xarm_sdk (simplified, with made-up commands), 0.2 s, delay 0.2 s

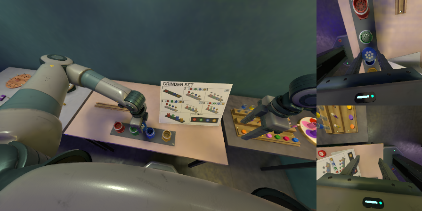R 383 -352 1052, 0 0 -100, -98 21 0, 74. L 370 155 909, 0 0 -100, 100 -1 0, 54. Base. Head 10 55. Camera 126 11 1517, 56 10 -82, 17 -98 0
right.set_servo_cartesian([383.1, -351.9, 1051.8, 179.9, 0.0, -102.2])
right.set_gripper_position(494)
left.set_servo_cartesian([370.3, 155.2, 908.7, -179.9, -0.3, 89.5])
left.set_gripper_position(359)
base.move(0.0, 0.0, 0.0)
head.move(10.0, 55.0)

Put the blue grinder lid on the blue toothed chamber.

right.set_servo_cartesian([382.9, -352.1, 1051.6, 179.9, -0.1, -102.2])
left.set_servo_cartesian([366.2, 106.7, 894.1, -179.9, 0.1, 89.4])
left.set_gripper_position(294)
base.move(0.0, -0.1, 0.0)
